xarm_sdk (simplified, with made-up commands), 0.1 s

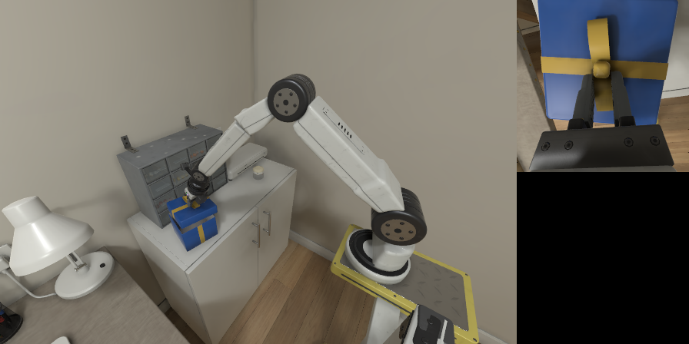R 679 98 166, 45 2 -89, -8 -99 -6, 17. Camera 162 408 666, 49 -67 -55, -81 -59 0
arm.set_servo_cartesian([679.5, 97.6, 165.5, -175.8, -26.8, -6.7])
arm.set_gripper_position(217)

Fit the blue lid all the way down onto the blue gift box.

arm.set_servo_cartesian([681.9, 103.0, 162.2, -175.8, -26.8, -6.8])
arm.set_gripper_position(0)
